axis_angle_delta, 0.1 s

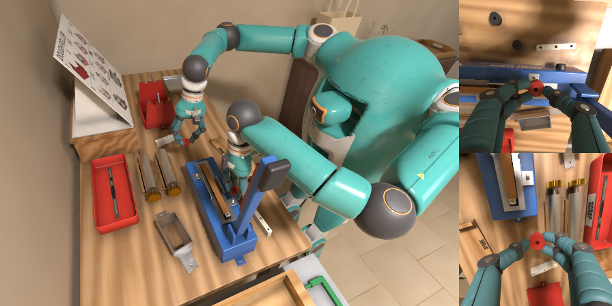R 537 -177 139, 16 2 -99, 99 -4 16, 16, tips 0 -16 145, 12 19 147, -12 16 146. L 477 65 136, 0 0 -100, 0 100 0, 16, tips 0 19 145, 12 -16 146, -12 -12 146. Base. Camera 696 432 654, -34 -66 -67, -91 41 7

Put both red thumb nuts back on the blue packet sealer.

right position: 0.3 3.3 0.0; rotation: -0.16 0.22 0.96 9.4; gripper: 0.2; thumb: 0.0 1.4 -0.6; index: 0.0 -1.4 -0.5; middle: 0.0 -0.9 -0.3
left position: 1.3 -0.1 -0.6; rotation: 0.13 -0.34 0.93 1.8; gripper: 0.1; thumb: 0.0 -1.6 -0.7; index: 0.0 1.5 -0.6; middle: 0.0 1.1 -0.5
base: 0.0 0.0 0.0
